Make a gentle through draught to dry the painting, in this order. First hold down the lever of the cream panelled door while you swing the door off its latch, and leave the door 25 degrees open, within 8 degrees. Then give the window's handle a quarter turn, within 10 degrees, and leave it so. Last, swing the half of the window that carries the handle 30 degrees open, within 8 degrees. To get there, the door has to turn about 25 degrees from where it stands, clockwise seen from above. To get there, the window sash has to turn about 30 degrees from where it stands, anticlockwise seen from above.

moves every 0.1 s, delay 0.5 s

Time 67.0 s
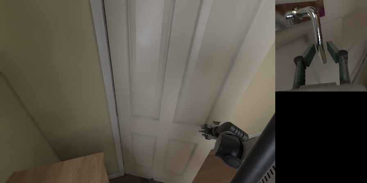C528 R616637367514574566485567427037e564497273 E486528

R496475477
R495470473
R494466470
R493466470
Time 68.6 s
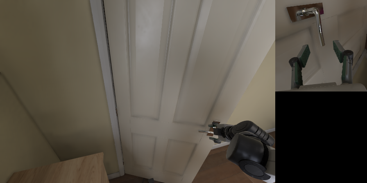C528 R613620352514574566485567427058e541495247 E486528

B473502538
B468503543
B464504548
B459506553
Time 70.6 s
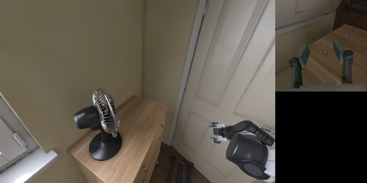C528 R613620352514574565485567427058e543495250 E486528

B467558574
B471556571
B476554568
B481551565
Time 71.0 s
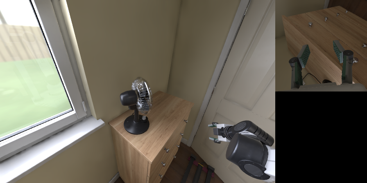C528 R613620352514574565485567427058e543495249 E486528

B484547561
B488544557
B492540552
B493535547
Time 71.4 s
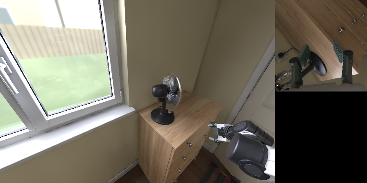C528 R613620352514574565485567427058e543495248 E486528

B495531542
B497526537
B498522531
B499518526
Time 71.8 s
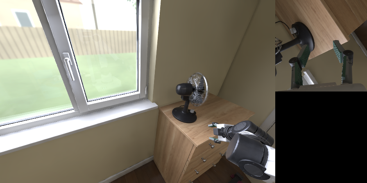C528 R613620352514574565485567427058e543495248 E486528

B500514520
B500509514
B500505507
hold
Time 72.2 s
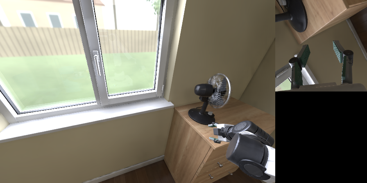C528 R613620352514574565485567427058e542495246 E486528

hold
hold
hold
hold
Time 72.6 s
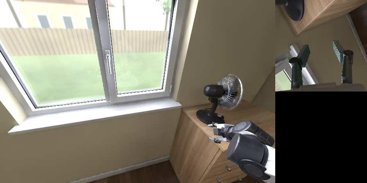C528 R613620352514574566485567427058e541495247 E486528

R492504512499497500500
R483507525498495499500
R472510538496492497500
R465509543496490494500
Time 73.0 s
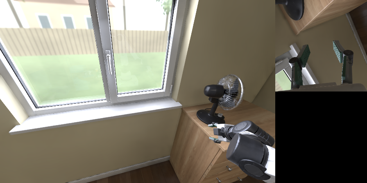C528 R613620352514574566485567427058e541495247 E486528

R458504545497488491500
R453499545498487488500
R449492542499485487500
R446486538500484486500
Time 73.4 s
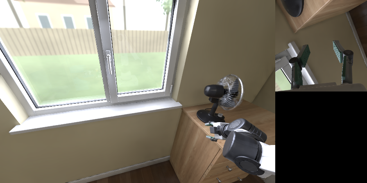C528 R610622357512575565488566426058e543495248 E486528

R445480534500483487500
R444476530501483488500
R443472526501482489500
R443470523501482491500
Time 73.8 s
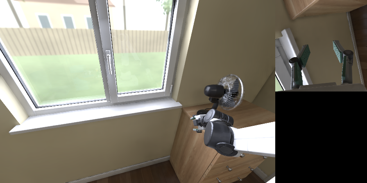C528 R595623373512577563506563423058e548494254 E486528

R442468519500481492500
R443465516500481493500
R444463513500481493500
R444461511501481494500
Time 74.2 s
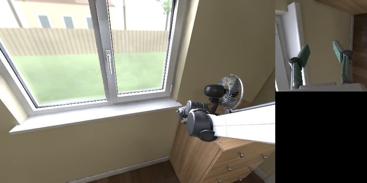C528 R576617385512575565531559426058e548494252 E486528

R445460509501480494500
R445459508501480495500
R446458507501480494500
R447457506501481494500
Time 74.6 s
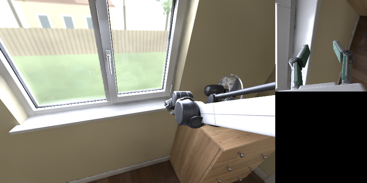C528 R556605392505575566552555434058e548495246 E486528

R447457506501481494500
R447457505502481494500
R447457505502482494500
R447456505502482494500
